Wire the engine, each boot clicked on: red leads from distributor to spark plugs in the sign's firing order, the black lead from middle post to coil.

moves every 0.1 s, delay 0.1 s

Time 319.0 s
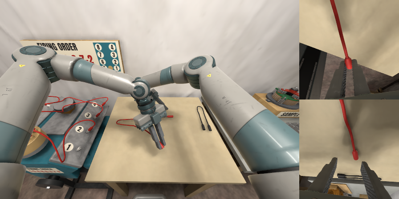C541 R528630365567572483525500597056e548543337 L513613301532586461577500564014e410534332 E500540

R515506503500485500500
R522509505500479500500e516490500
R524511505500476499500e517491500
R523516504500482499500e514499501
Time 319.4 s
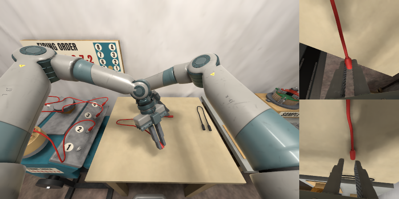C541 R533633367570572495507500600025e552541337 L513613301532586461577500564014e410534331 E500540

R519522502500489500500
R513523500
R507520500
R503514499
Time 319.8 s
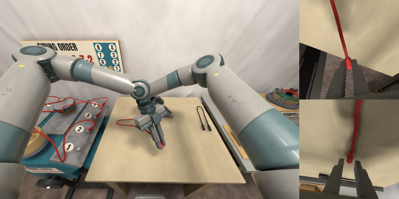C541 R538640367570572502498500600025e555543338 L513614301532586461577500564014e410534332 E500540

R501509499
hold
R501502499500500500475
hold
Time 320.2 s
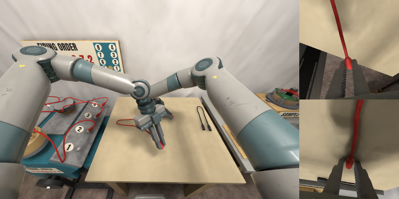C541 R538642368570572502498500600025e555545338 L513614301532586461577500564014e410534332 E500540

hold
hold
R501497499 L500497500501501500500
R500485499500501503500 L494487504504504503500
R500469498500503507500 L486473509508508506500
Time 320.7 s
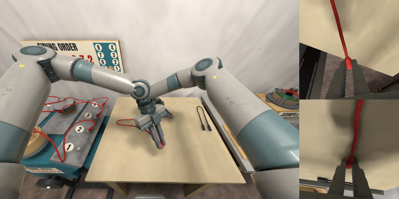C541 R538642368570572502498500600014e555545338 L513613301532587461578500563014e410534332 E500540

R499451497501507516500e539459493 L478457516513513509500
R498440495501510525500 L472445520517516512500
R496435494502513533500 L468437525521519513500
R495435494503515538500 L466432528523520513500
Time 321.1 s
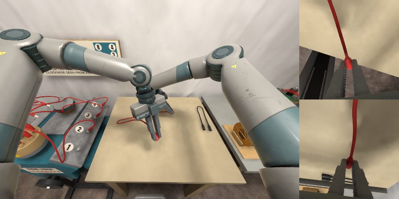C541 R538625367553585497506499600014e572531335 L505598307517595473586499550014e410518327 E500540

R495435495505517540500e592470470 L463431531524521512500
R495435496507519540500e592477464 L461431533525521511500
R497432495509521539500e588482459 L458433536526521510500
R499430495511523537500e585487454 L455436539527521508500e474462464
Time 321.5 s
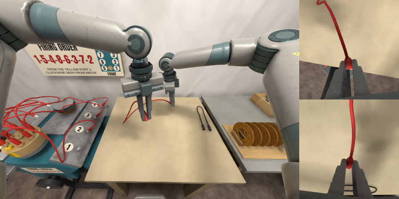C541 R536608366517598497523499597014e592523328 L494580316504600493595499532014e408505320 E500540

R503427494513525535500e580490450 L452440543528521507500
R506424494514527532500e574490446 L450444545529522505500
R510422493516530529500e565489444 L448449548529522504500
R513420493517532526500e557488443 L446453550529522502500
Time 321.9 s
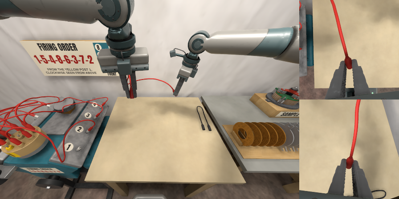C541 R537583364478597515552499585014e623517308 L478560332500597526600499506014e394494306 E500540

R516419492518534523500e549486443 L444457551529521500500
R519419491519534520500e540484445 L444460551528520498500
R520421491519533517500e530482450 L446463549527519497500
R521426492519532514500e521481456 L449466546525518496500
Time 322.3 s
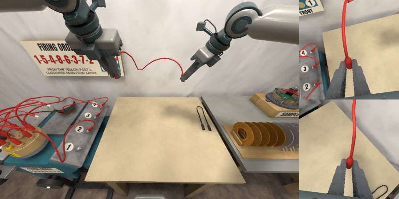C541 R543558362468584543580499560014e638512291 L462547348510585552598499483014e373502296 E500540

R519435493517528511500e513481465 L456470539522516496500
R517446494515523508500 L464476532518513496500
R511464496510515505500 L477483521512509497500
L488491511
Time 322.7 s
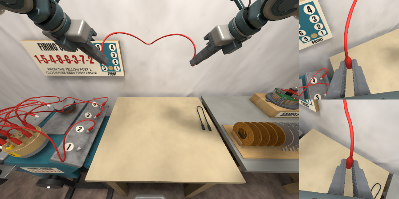C541 R549540361474572564593500537014e642507281 L450539360523572565595500467014e358513287 E500540

R503492499502504501500
hold
hold
R500499498
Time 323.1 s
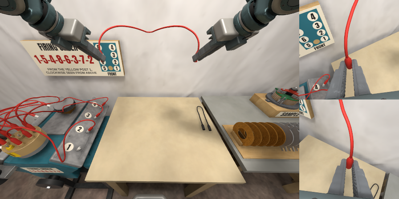C541 R550538361476571566594500534014e641506280 L448539361524571566594500466014e357515285 E500540

hold
hold
hold
R500500498 L500499498
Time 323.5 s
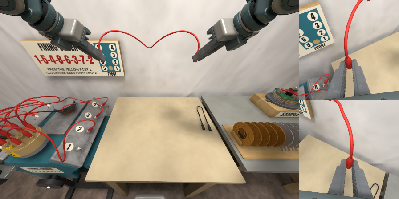C541 R550538361476571566594500534014e641506280 L448538361524571566594500466014e357515286 E500540

hold
hold
hold
hold
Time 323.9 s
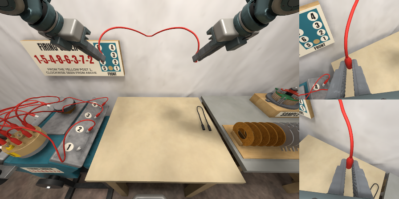C541 R550539360476571566594500534014e641506280 L448538360524571566594500466014e357515285 E500540

hold
hold
hold
hold
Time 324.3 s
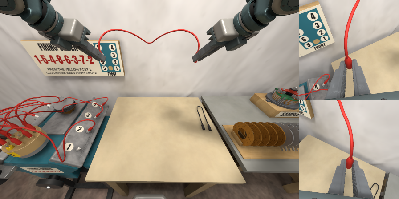C541 R550539360476571566594500534014e641506280 L448538360524571566594500466014e357515285 E500540

hold
hold
hold
hold
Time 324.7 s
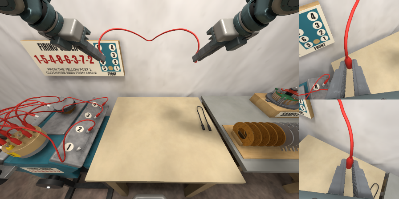C541 R550539360476571566594500534014e641506280 L448538360524571566594500466014e357515285 E500540

hold
hold
hold
hold
